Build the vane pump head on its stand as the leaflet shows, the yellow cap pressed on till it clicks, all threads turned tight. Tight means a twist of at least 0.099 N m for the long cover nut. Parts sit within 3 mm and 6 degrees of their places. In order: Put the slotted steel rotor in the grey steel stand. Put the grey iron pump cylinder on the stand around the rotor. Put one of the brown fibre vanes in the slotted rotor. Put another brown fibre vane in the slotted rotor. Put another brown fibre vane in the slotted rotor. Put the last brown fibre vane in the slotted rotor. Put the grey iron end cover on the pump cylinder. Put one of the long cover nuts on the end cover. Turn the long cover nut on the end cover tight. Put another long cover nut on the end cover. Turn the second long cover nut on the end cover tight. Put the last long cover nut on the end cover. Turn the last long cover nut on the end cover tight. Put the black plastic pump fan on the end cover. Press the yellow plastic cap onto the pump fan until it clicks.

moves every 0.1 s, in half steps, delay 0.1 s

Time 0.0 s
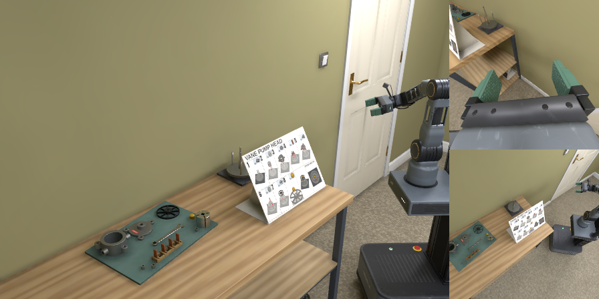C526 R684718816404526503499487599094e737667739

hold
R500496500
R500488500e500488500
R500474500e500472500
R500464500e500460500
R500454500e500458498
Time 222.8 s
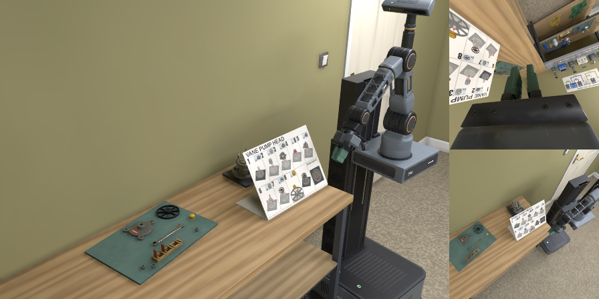C526 R609712652456579458552485416013e682628725

B531500497
B519500499
B508500499
B503500496
B504500489
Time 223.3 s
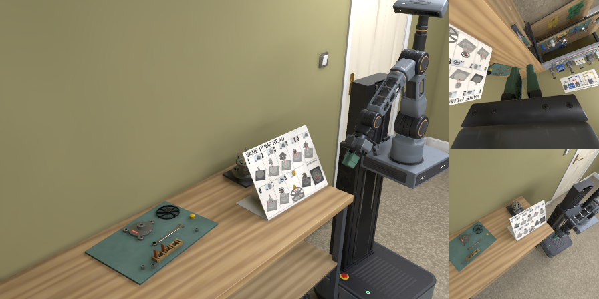C526 R615712644455579458552484416013e691628713

B509500481
B513500473
R500500500 B516499466
B519499458
B523499453
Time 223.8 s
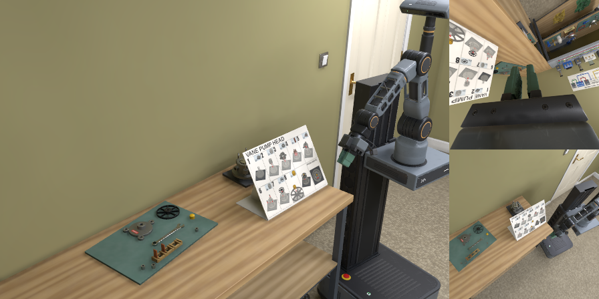C526 R610712646452579462544484411013e692628710

B526499448
R500500500 B529498441
B531498435
B534498432
B536497429
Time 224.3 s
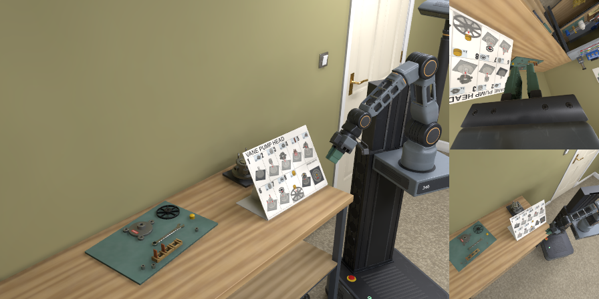C526 R600712654445579474524484404013e694628699

R500500500500502500500 B538497424
B539497422
B540497420
B541496417
B541496416
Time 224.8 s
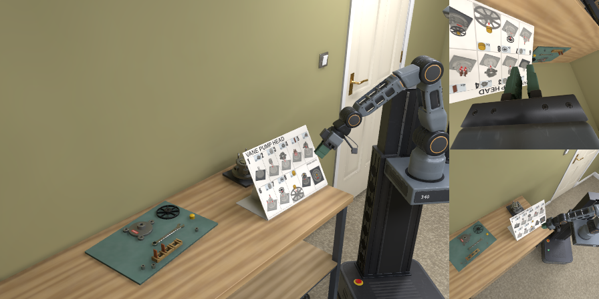C526 R590712668439579491494484401013e693628684

R498500500 B541496418
B541497419
B541497420
B539497420
B538497421
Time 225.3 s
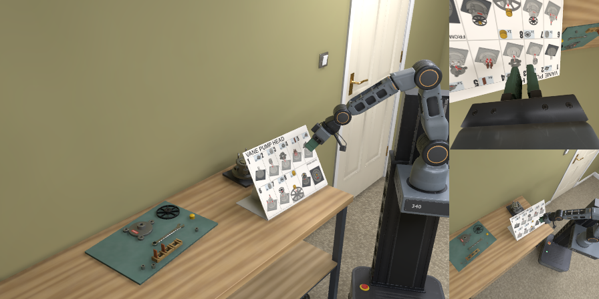C526 R584712685440579511463484408013e686628668

B537497426
B535497430
B533497434
B530497440
B527498446
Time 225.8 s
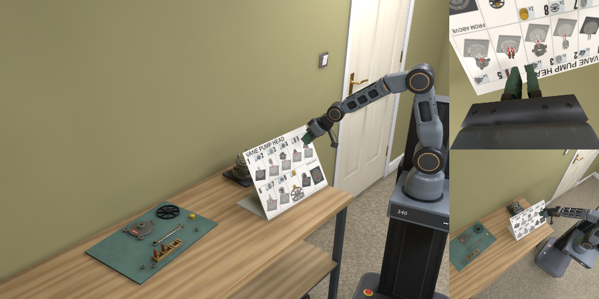C526 R583712701445579527440484422013e677628657

R500500500 B525498452
B522498457
R499500498 B518498463
B515499471
B511499478
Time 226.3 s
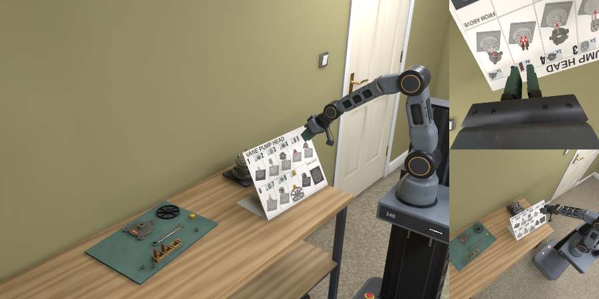C526 R585712710450579536427484433013e669628651

R499500498 B507499484
R499500498500498500500 B504499490
B503499495
B507499498
B514499498
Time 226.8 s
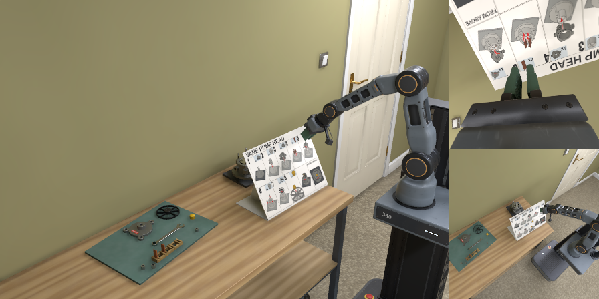C526 R585712712451579537426484435013e667628649

R499500498 B522499501
B529499504
B536499507
B543500508
B549500509
